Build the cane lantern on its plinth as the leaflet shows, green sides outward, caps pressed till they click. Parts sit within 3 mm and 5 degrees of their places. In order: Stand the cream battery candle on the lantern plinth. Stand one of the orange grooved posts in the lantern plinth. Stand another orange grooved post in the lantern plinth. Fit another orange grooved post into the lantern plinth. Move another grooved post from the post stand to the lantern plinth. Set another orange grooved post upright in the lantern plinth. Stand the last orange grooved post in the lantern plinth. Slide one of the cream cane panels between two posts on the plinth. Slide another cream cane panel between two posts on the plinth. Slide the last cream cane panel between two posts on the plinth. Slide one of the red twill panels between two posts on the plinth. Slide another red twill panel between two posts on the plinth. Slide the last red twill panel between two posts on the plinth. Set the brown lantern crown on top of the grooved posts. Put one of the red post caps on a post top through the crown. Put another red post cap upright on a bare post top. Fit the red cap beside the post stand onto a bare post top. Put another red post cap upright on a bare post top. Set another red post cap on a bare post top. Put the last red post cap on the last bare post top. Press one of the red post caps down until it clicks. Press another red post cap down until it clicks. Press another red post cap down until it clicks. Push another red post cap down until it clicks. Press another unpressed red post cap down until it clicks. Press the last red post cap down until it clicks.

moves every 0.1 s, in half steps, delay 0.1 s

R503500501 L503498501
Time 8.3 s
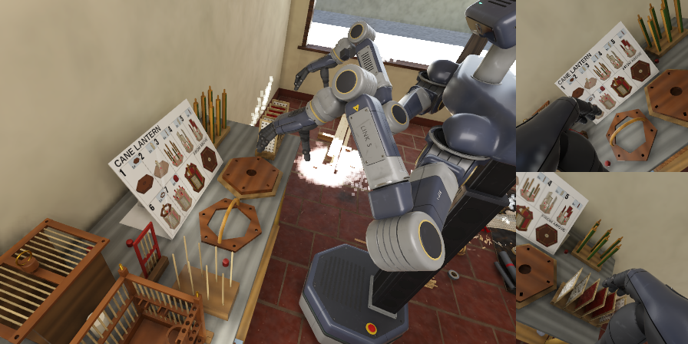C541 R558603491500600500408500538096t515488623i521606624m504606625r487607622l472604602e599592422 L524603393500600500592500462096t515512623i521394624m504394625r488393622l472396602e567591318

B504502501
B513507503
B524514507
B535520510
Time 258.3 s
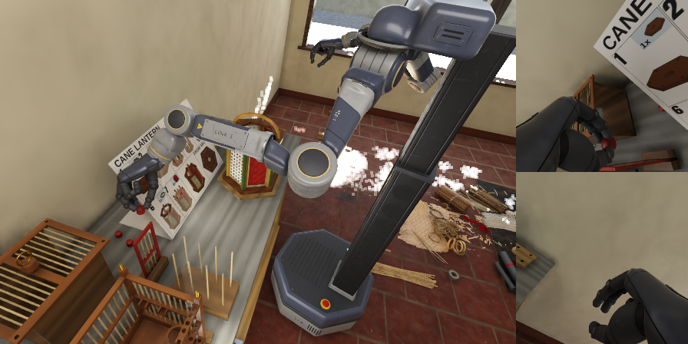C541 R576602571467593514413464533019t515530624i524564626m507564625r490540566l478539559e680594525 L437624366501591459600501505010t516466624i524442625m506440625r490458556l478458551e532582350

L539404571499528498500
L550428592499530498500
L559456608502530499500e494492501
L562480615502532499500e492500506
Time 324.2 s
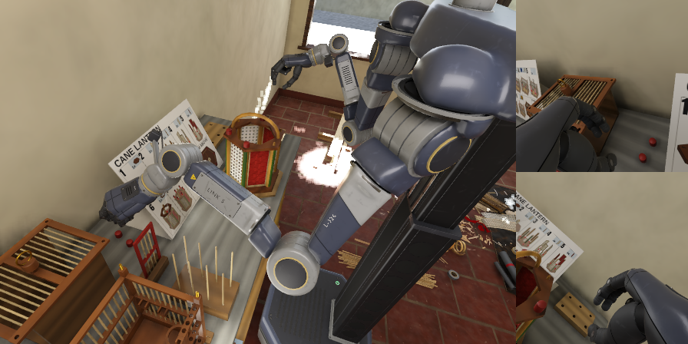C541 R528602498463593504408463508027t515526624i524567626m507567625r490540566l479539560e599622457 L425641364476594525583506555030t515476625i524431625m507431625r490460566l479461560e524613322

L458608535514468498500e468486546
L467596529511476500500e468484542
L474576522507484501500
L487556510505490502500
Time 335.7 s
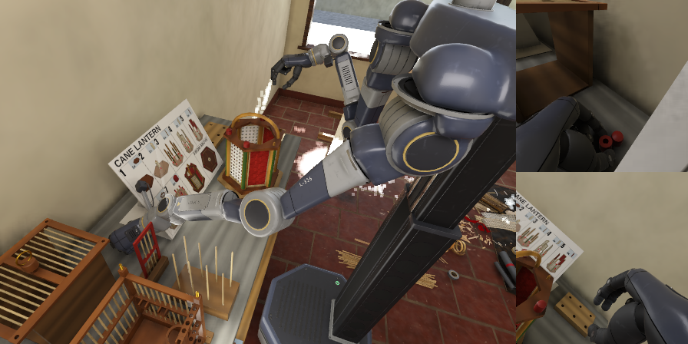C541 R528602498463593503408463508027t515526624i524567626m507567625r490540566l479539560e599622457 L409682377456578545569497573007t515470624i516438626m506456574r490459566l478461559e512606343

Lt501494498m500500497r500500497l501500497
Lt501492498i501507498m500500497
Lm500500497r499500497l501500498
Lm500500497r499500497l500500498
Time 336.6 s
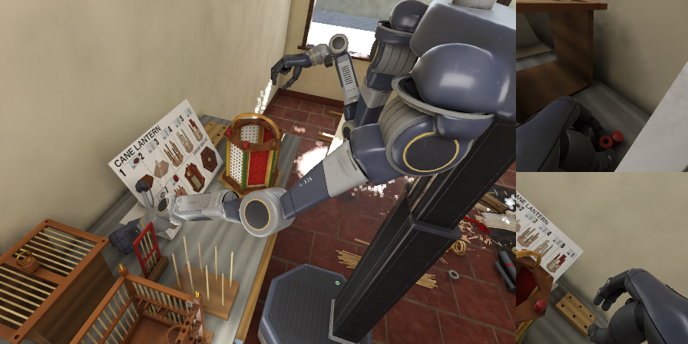C541 R528602498463593503408463508027t515526624i524567626m507567625r490540566l479539560e599622457 L409682377456578545569497573006t515469624i516439625m506456567r490459559l478460554e512606343

L501482497
L500474496
L498472496e500504480
L497468499e497500484
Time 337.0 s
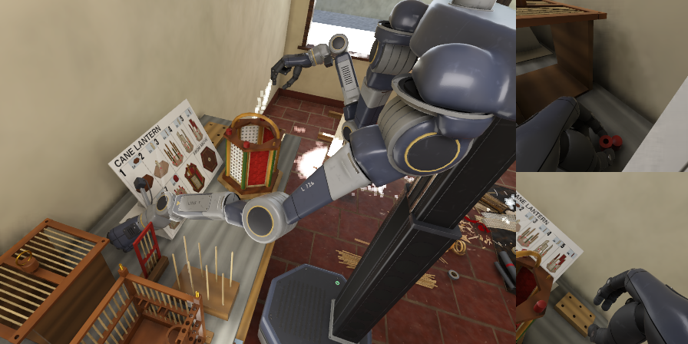C541 R528602498463593503408463508027t515526624i524567626m507567625r490540566l479539560e599622457 L408678376456578545569497573006t515469624i516439625m506456566r490459559l478459553e514607341

L492458501
L487450505
L483442505
L478440505
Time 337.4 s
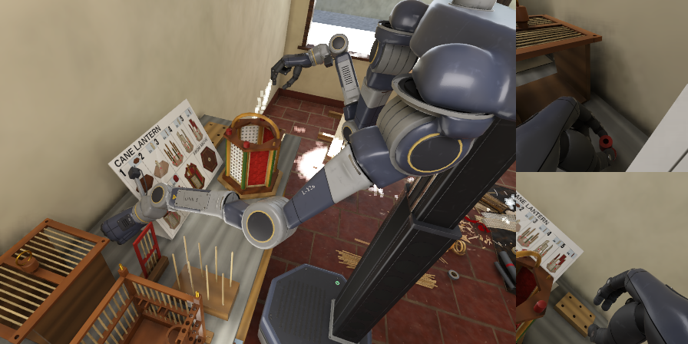C541 R528602498463593504408463508027t515526624i524567626m507567625r490540566l479539560e599622457 L405667377456578545569497573006t515469624i516439625m506456566r490459559l478459553e513607338

L472442501
L472442496
L481440491
L486438488
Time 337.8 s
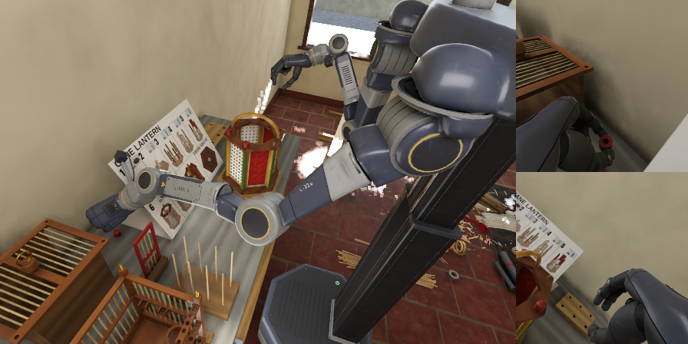C541 R528602498463593503408463508027t515526624i524567626m507567625r490540566l479539560e599622457 L400656377456578545569497573006t515469624i516439625m506456566r490459559l478459553e510604337

L492436486
L495436487
L495436487e488488483
L493436488
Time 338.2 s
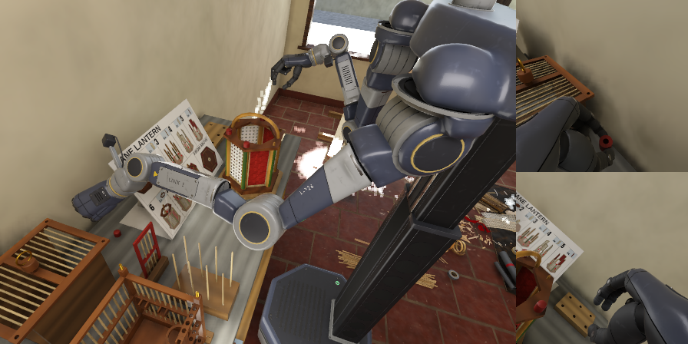C541 R528602498463593503408463508027t515526624i524567626m507567625r490540566l479539560e599622457 L398642375456578545569497573006t515469624i516439625m506456566r490459559l478459553e509603335

L495436487
L495438487
L495436487
L495442489
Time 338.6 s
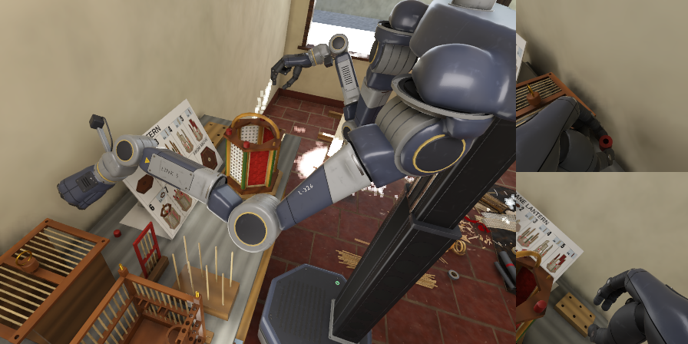C541 R528602498463593503408463508027t515526624i524567626m507567625r490540566l479539560e599622457 L396627372456578545569497573006t515469624i516439625m506456566r490459559l478459553e506600332

L495448489
L497464493
L500484496
hold
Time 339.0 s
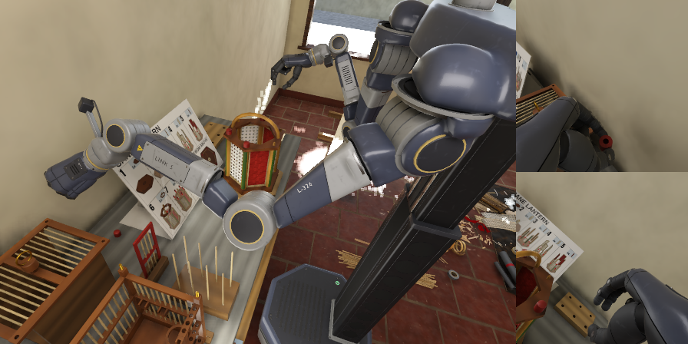C541 R528602498463593504408463508027t515526624i524567626m507567625r490540566l479539560e599622457 L395619370456578545569497573006t515469624i516439625m506456566r490459559l478459553e504598331

hold
hold
Le496494495
L502498499e490486482
Le486478471
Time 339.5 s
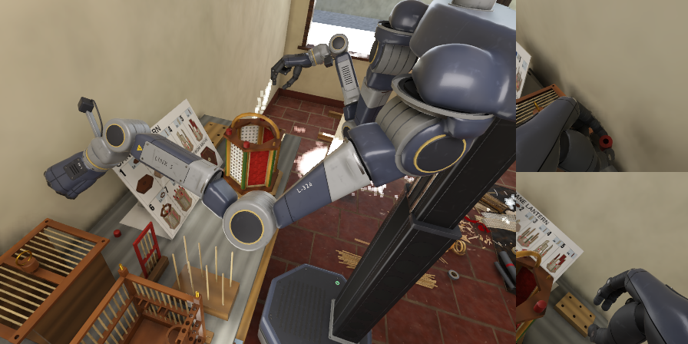C541 R528602498463593504408463508027t515526624i524567626m507567625r490540566l479539560e599622457 L395619370456578545569497573006t515469624i516439625m506456566r490459559l478459553e504597329

Le485474469
Le483470470
Le483466470
Le484464472
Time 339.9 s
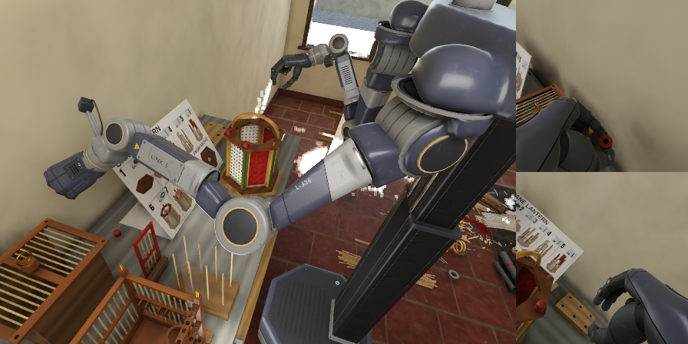C541 R528602498463593504408463508027t515526624i524567626m507567625r490540566l479539560e599622457 L395619370456578545569497573006t515469624i516439625m506456566r490459559l478459553e501592324

Le484462477
Le484460478
Le483458481
Le487466486
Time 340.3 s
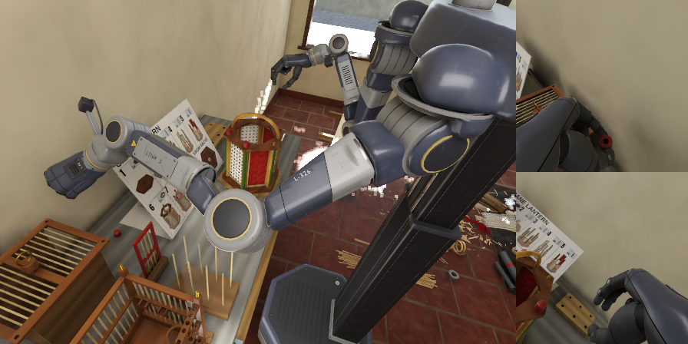C541 R528602498463593504408463508027t515526624i524567626m507567625r490540566l479539560e599622457 L395619371456578545569497573006t515469624i516439625m506456566r490459559l478459553e498584318

hold
hold
L527496506498504496500
L554496514495508493500
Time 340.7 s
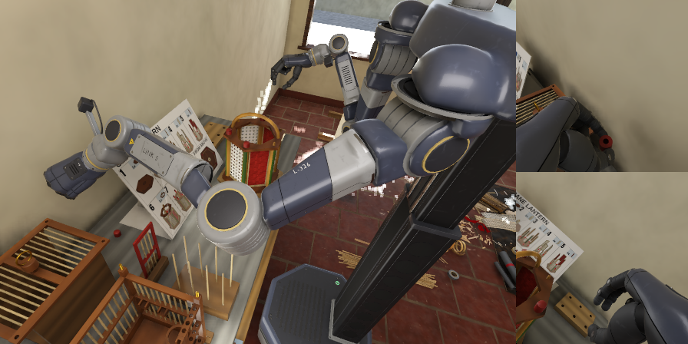C541 R528602498463593504408463508027t515526624i524567626m507567625r490540566l479539560e599622457 L395619371456578545569497573006t515468624i516439625m506456566r490459559l478459553e497581315

L579494523492512491500e511504474
L599492529487514490500e511500474
L613490535484518487500e508500479
L619490539480524484500e505496485
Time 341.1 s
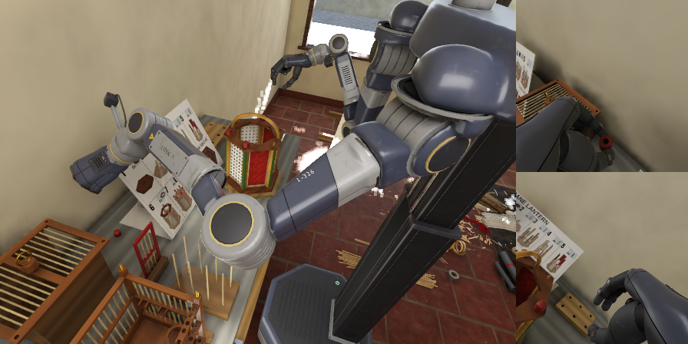C541 R528602498463593504408463508027t515526624i524567626m507567625r490540566l479539560e599622457 L414618376466584542575497566006t515468624i516439625m506456566r490459559l478459553e500582309

L619490539475528482500e496486495
L619490539470532480500e487478505
L619490541465536478500e479472518
L620490542461538480500e474470535
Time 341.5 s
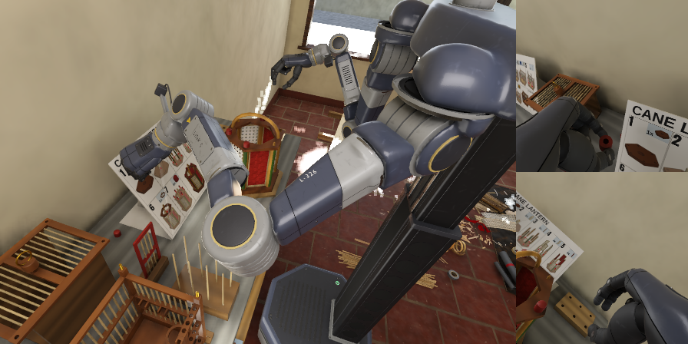C541 R528602498463593504408463508027t515526624i524567626m507567625r490540566l479539560e599622457 L440617384485594530587498549006t515468624i516439625m506456566r490459559l478459553e497578309

L618490543458540483500e469464550
L616492542454544485500e468462563
L613494541451544488500e470464578
L613496541451544492500e471452591
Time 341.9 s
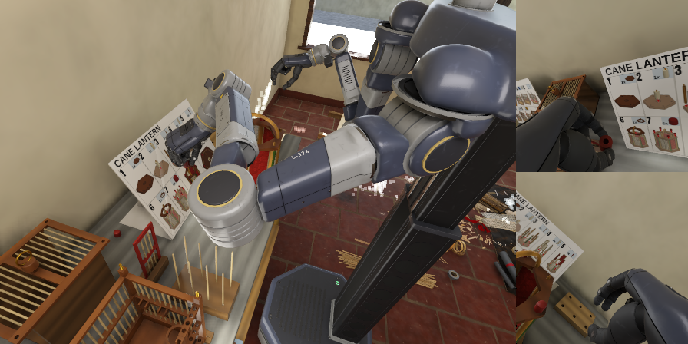C541 R528602498463593504408463508027t515526624i524567626m507567625r490540566l479539560e599622457 L466615392502600500598499521006t515468624i516439625m506456566r490459559l478459553e491570322

L613506541453544496500e474424609
L612522539452542501500e486410630
L604548536454540504500e505424646
L594574532455540506500e527446656
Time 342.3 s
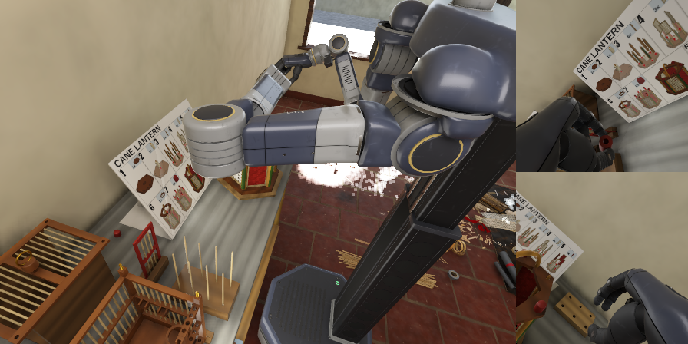C541 R528602498463593504408463508027t515526624i524567626m507567625r490540566l479539560e599622457 L490619400496593464599500489006t515468624i516439625m506456566r490459559l478459553e488554349

L568600523460536508500e545494642
Re500498500 L542616512465532510500e548546608
L523626503470530511500e547580574
L511628500476528510500
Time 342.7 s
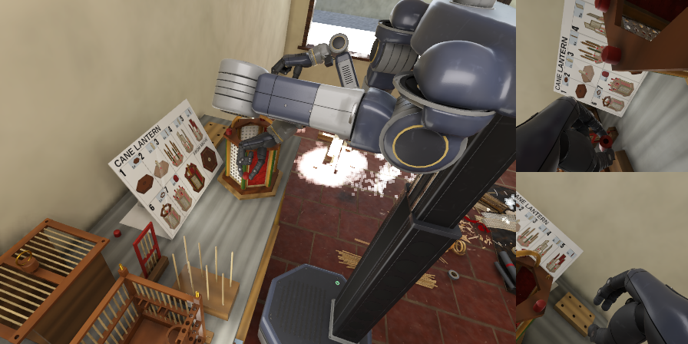C541 R528602499463593503408463508027t515526624i524567626m507567625r490540566l479539560e599622457 L502641404478578441593499464006t515468624i516439625m506456566r490459559l478459553e498561374

L506626499481524510500
L506622499485518511500
L504606500489514509500
L502588499493510505500e544574501
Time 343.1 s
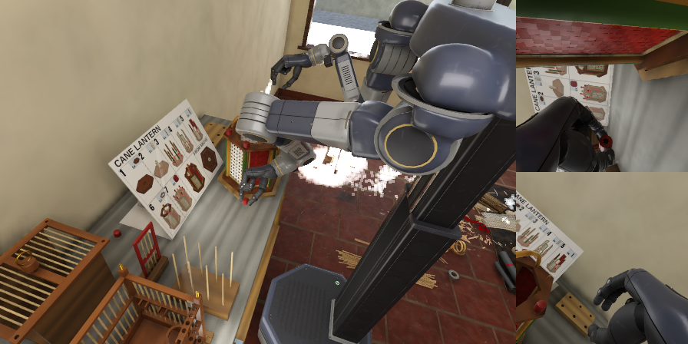C541 R528602498463593504408463508027t515526624i524567626m507567625r490540566l479539560e599622457 L502668404462566435586500450006t515468624i516439625m506456566r490459559l478459553e511580381

L501564497496506502500e529560486
L501540497e516544482
L501518497e507522486
hold
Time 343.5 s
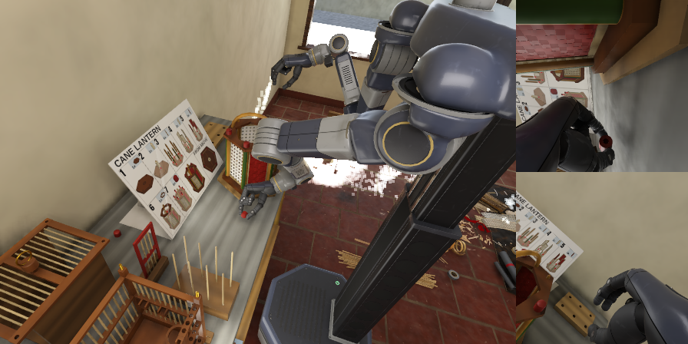C541 R528602498463593503408463508027t515526624i524567626m507567625r490540566l479539560e599622457 L502680404459563434585499447006t515468624i516439625m506456566r490459559l478459553e515590379

hold
hold
L502506499
L501512497
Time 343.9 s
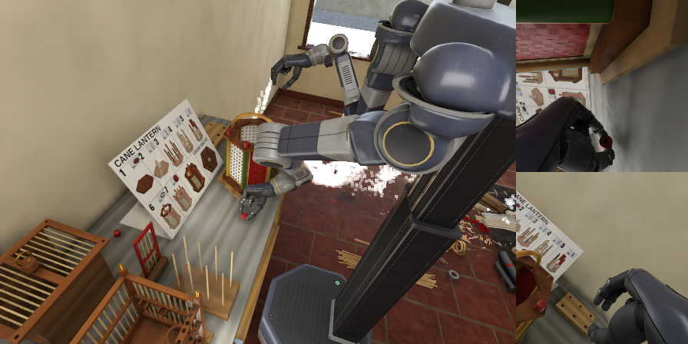C541 R528602498463593503408463508027t515526624i524567626m507567625r490540566l479539560e599622457 L502681403459563434584499446006t515468624i516439625m506456566r490459559l478459553e515590379

L501510497
Lt500495499i500505499
Lt500498500i500502500
Lt500501500i500499500
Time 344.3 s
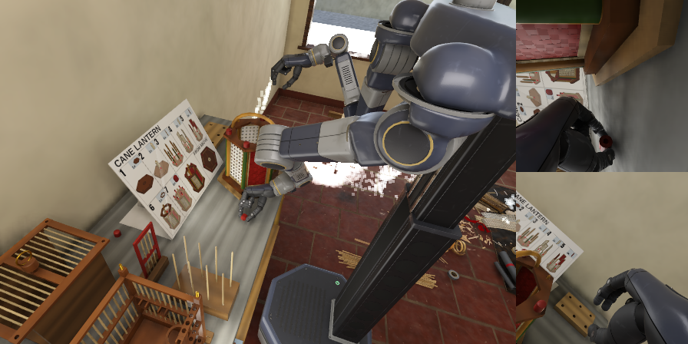C541 R528602498463593503408463508027t515526624i524567626m507567625r490540566l479539560e599622457 L502683404459563434584499447006t515469624i516439625m506456566r490459559l478459553e516592379

Lt500502500i500498500
Lt500503500i500497500
Lt501504500i500496500
Lt501505500i500493500m500500502r500500502l500501502
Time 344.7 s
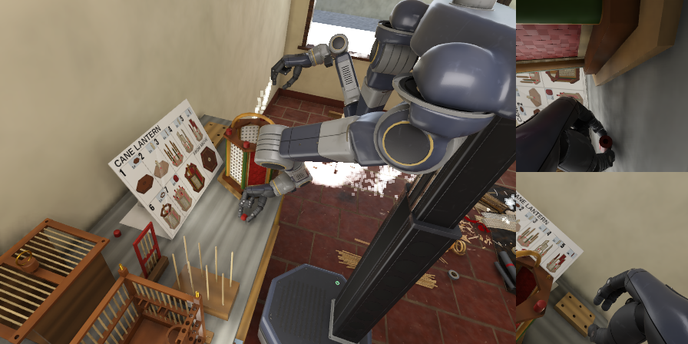C541 R528602498463593503408463508027t515526624i524567626m507567625r490540566l479539560e599622457 L502683404459563434584499447009t515471624i515437626m506456566r490459559l478459553e516592379

Lt500504500m500499504r500500504l500501504
Lt500503500m500501507
Lm500501505r500499503l501501504
Lm500501504r500500502l501500502
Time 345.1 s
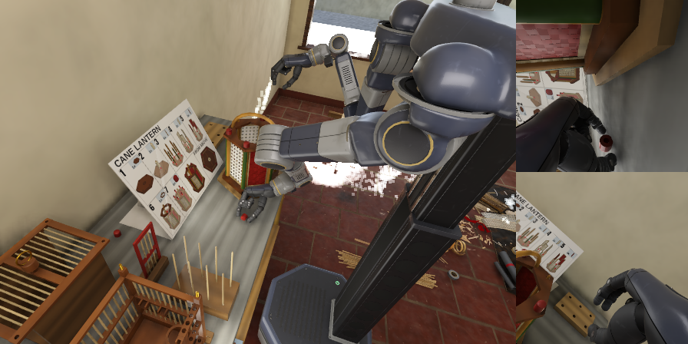C541 R528602498463593503408463508027t515526624i524567626m507567625r490540566l479539560e599622457 L502683404459563434584499447018t515476624i516430626m506456571r490459562l478461557e516592379

Lr500500502
Ll500500501
Lr500501501
Lr500501501
L502496499r500501501
L505478502
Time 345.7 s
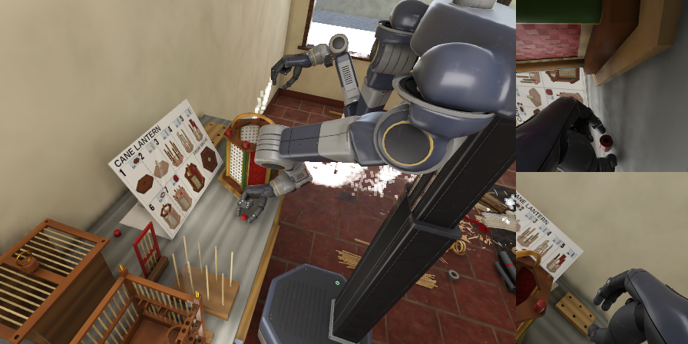C541 R528602498463593503408463508027t515526624i524567626m507567625r490540566l479539560e599622457 L502682404459563434584499446018t515476624i516429626m506457574r490460565l478461560e516592379

L506462499
L496466469
L483474435e452476464
L476462417e440464451
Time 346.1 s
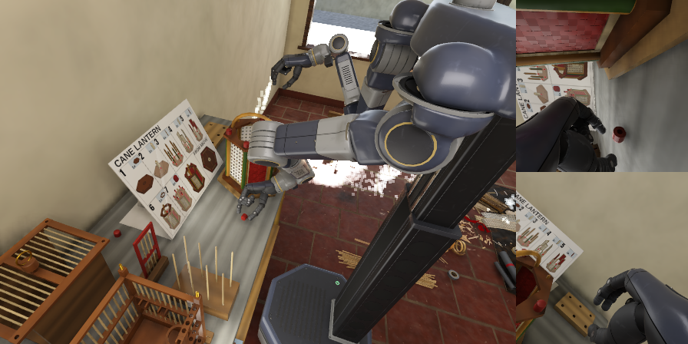C541 R528602499463593503408463508027t515526624i524567626m507567625r490540566l479539560e599622457 L501676398459563435584500446018t515476624i516429626m506457574r490460566l478461560e509587374

L475438415e435450445
L480414428e441438449
L486402447e452430458
L491410463e463438464
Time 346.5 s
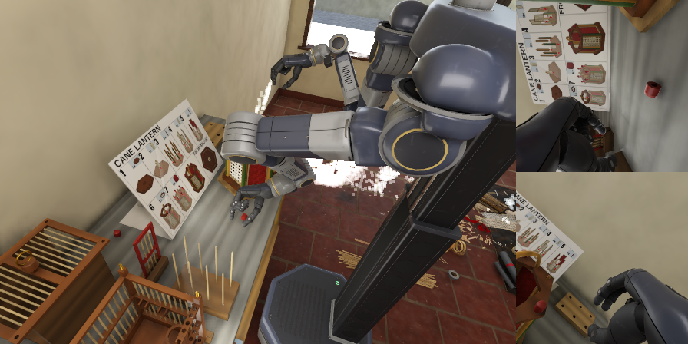C541 R528602498463593503408463508027t515526624i524567626m507567625r490540566l479539560e599622457 L497659382459564435584500446018t515477624i516429626m506457574r490460566l478461560e496574363

L493426473e474446474
L496446480
L496466486
L499484492
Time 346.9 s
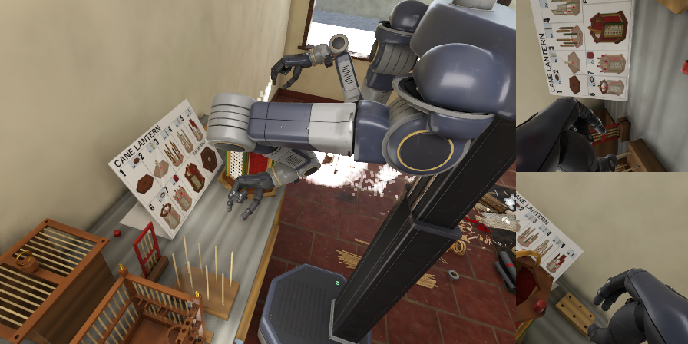C541 R528602498463593503408463508027t515526624i524567626m507567625r490540566l479539560e599622457 L495647378459564435584500446018t515477624i516429626m506457574r490460566l478461560e492566359

L501494497
hold
hold
hold
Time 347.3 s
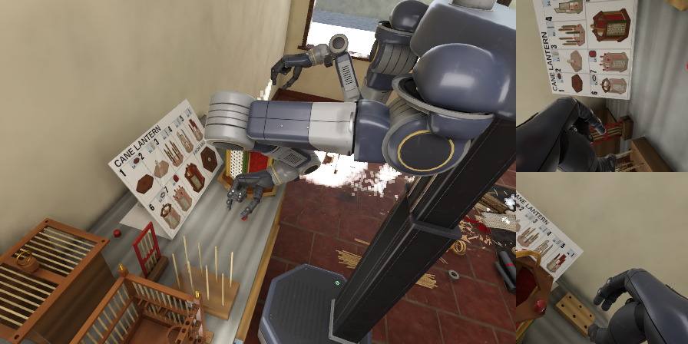C541 R528602498463593503408463508027t515526624i524567626m507567625r490540566l479539560e599622457 L495646378459563434584500446018t515477624i516429626m506457574r490460566l478461560e492564358

hold
hold
L501502497
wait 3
L503500497
L504504494501500497500
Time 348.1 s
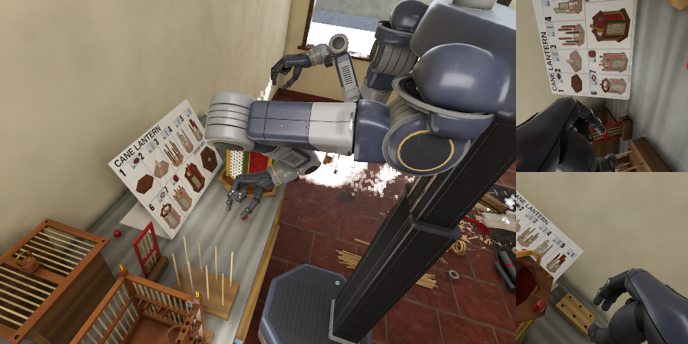C541 R528602498463593503408463508027t515526624i524567626m507567625r490540566l479539560e599622457 L495646378459563434584500447018t515477624i516429626m506457574r490460566l478461560e492565358

L505512487499498492500
L508520479496494484500e495510472
L514528472495492478500e494518459
L521534467495492474500e493522449
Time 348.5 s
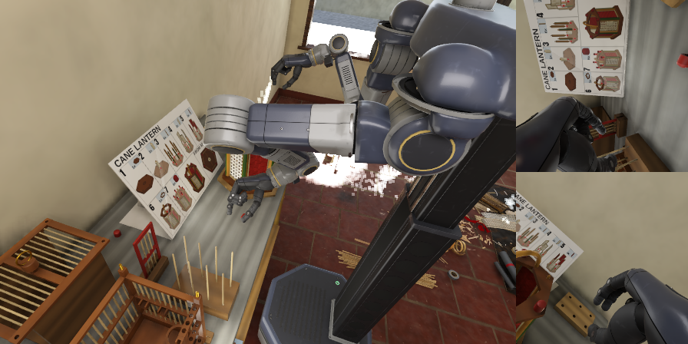C541 R528602498463593503408463508027t515526624i524567626m507567625r490540566l479539560e599622457 L497649375466565432586491449018t515477624i516429626m506457574r490460566l478461560e491567352

L526540465497492468500e496526439
L533542466501490462500e498526429
L539544470504490457500e503528420
L544544475507490456500e509532414
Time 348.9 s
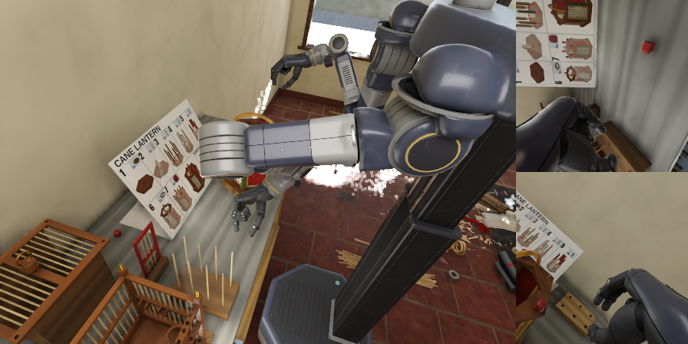C541 R528602498463593503408463508027t515526624i524567626m507567625r490540566l479539560e599622457 L503657368485569430584472454018t515477624i516429626m506457574r490460566l478461560e490571342

L548540484514490455500e517536408
L550534494520490455500e527538404
L547528508527490456500e537540404
L540520522535490459500e547540406
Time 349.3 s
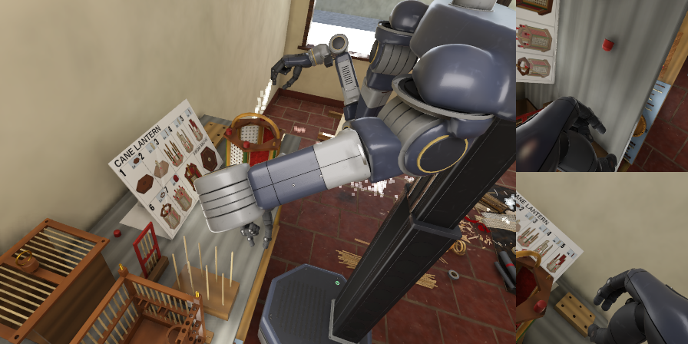C541 R528602498463593503408463508027t515526624i524567626m507567625r490540566l479539560e599622457 L515668366519576438572447456018t515477624i516429626m506457574r490460566l478461560e496582317

L529510533542488465500e557540409
L519502540544488470500e566542415
L513500540546488474500e575544427
L506498539547486478500e582544437
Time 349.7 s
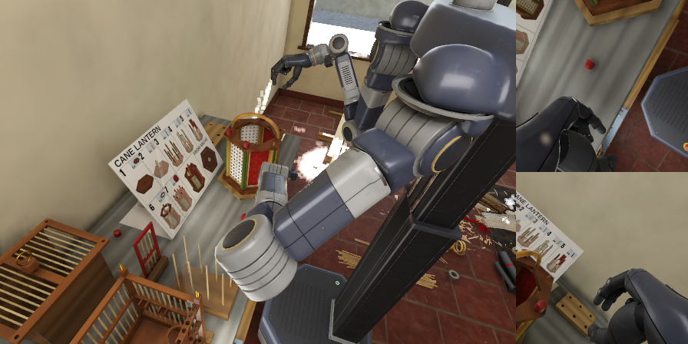C541 R528602498463593503408463508027t515526624i524567626m507567625r490540566l479539560e599622457 L522670375544583466562445444018t515477624i516429626m506457574r490460566l478461560e511591300

L493492540547484482500e587546448
L479486542546482491500e586544461
L466480538545480498500e584540473
L455476532543478504500e579536482
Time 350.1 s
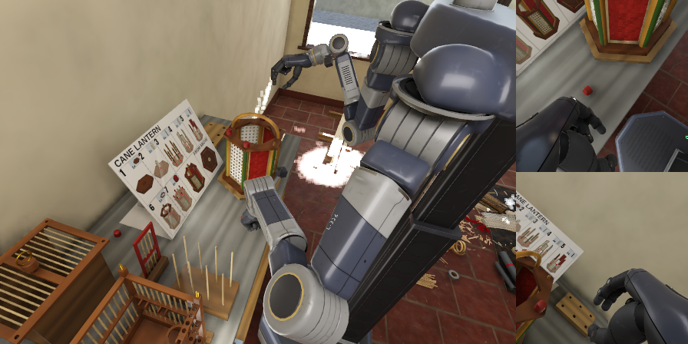C541 R528602498463593503408463508027t515526624i524567626m507567625r490540566l479539560e599622457 L519668385554584502564460435018t515477624i516429626m506457574r490460566l478461560e529600291

L447474523541478509500e574532490
L442474516535478511500e566528496
L443474509530478513500e556524504
L449476502523480514500e548520506
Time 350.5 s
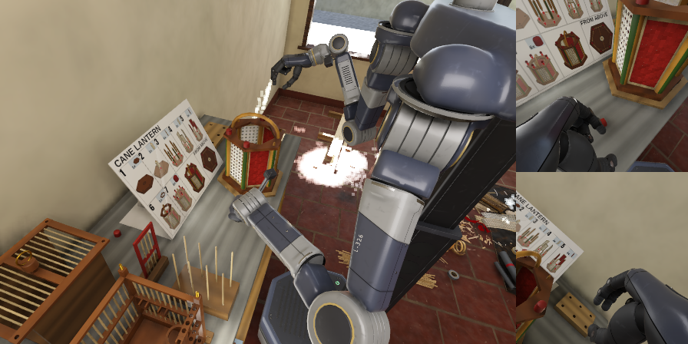C541 R528602498463593503408463508027t515526624i524567626m507567625r490540566l479539560e599622457 L506662391545582535577483438018t515477624i516429626m506457574r490460566l478461560e544607290

L455480497518484512500e540516507
L463484494513486510500e530514509
L474488496509490507500e522510506
L486492497507494506500
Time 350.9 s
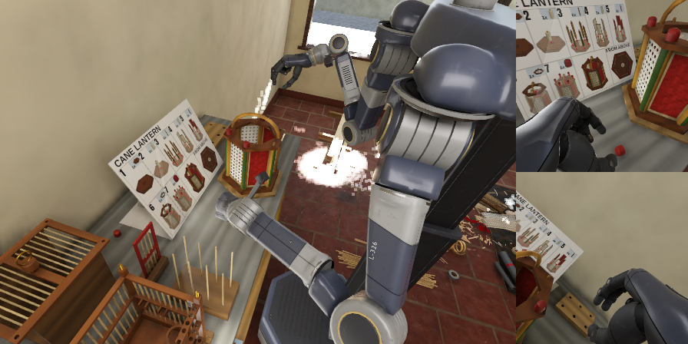C541 R528602498463593504408463508027t515526624i524567626m507567625r490540566l479539560e599622457 L497658391535580548584497446018t515477624i516429626m506457574r490460566l478461560e550609291

L495496498
hold
hold
hold
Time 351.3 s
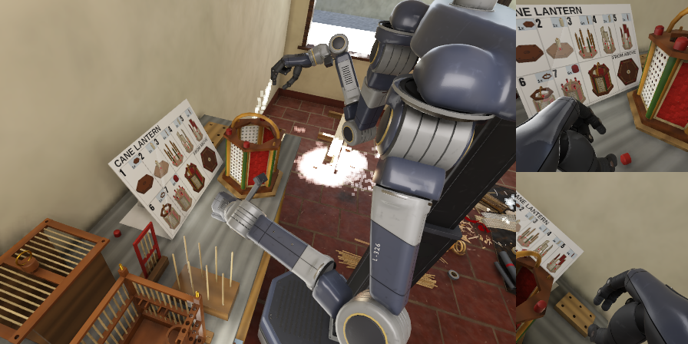C541 R528602498463593504408463508027t515526624i524567626m507567625r490540566l479539560e599622457 L495657391531580552585500448018t515477624i516429626m506457574r490460566l478461560e551610291

L508520509
L514540518499498498500
L516552523
L516556523498500501500
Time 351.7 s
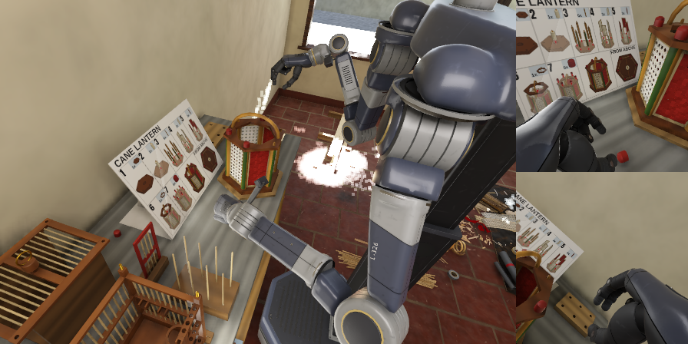C541 R528602498463593504408463508027t515526624i524567626m507567625r490540566l479539560e599622457 L496663394532580552586499449018t515477624i516429626m506457574r490460566l478461560e552611293

L515546520
L512532512
L507516506
hold
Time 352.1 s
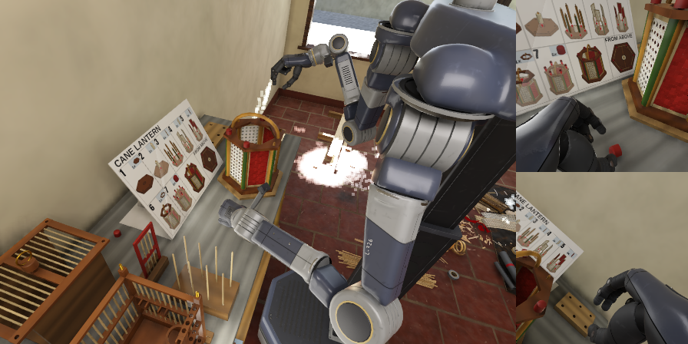C541 R528602498463593504408463508027t515526624i524567626m507567625r490540566l479539560e599622457 L499672398531580551586499448018t515477624i516429626m506457574r490460566l478461560e552614298

hold
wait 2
L503518503500494500500
L506536508500488500500
L509538511
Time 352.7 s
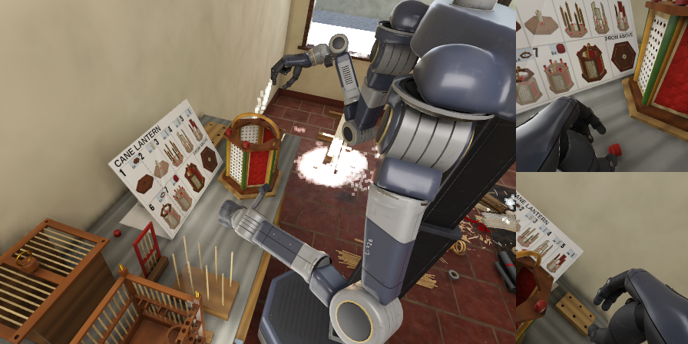C541 R528602498463593504408463508027t515526624i524567626m507567625r490540566l479539560e599622457 L499674398531580551586499450018t515477624i516429626m506457574r490460566l478461560e553615298

L509530511
L508524509
L505518507
L503510503
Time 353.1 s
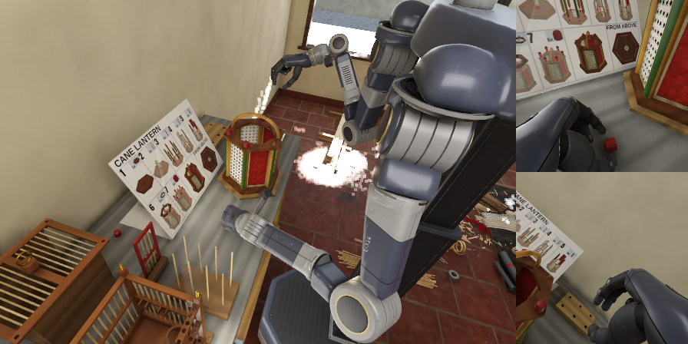C541 R528602498463593504408463508027t515526624i524567626m507567625r490540566l479539560e599622457 L501682401529580553588499453018t515477624i516429626m506457574r490460566l478461560e553617302

hold
Li499500500
Lt499496500i499505500
hold
